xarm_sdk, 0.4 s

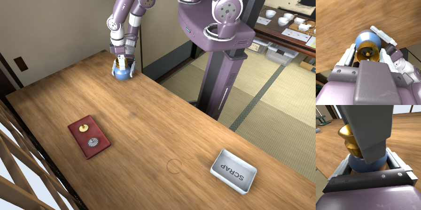R 483 11 29, 34 90 -28, 93 -36 -1, 93. L 480 2 90, 1 0 -100, 3 -100 0, 72. Camera 489 857 694, -17 -64 -75, -97 22 2
right.set_servo_cartesian([483.0, 10.9, 28.9, -177.3, -73.8, 66.4])
right.set_gripper_position(837)
left.set_servo_cartesian([480.0, 2.0, 90.3, 179.9, -0.3, 1.8])
left.set_gripper_position(654)

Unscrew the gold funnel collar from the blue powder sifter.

right.set_servo_cartesian([483.0, 10.9, 29.0, -177.3, -73.8, 66.2])
right.set_gripper_position(750)
left.set_servo_cartesian([479.7, 1.6, 90.6, 180.3, -0.2, -49.1])
